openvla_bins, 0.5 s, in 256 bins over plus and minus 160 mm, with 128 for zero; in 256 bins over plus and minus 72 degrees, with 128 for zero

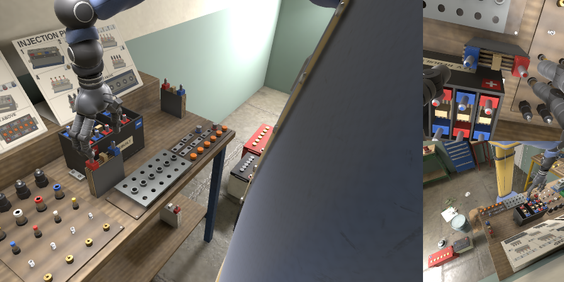R -324 -7 869, -8 79 61, -41 53 -74, 106, tips 0 -65 177, 15 63 178, -15 64 178. Base. Camera 1565, 9 -79 -61

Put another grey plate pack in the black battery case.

130 135 129 128 128 128 178 128 128 128 128 128 128 128 128 128 128 128 128
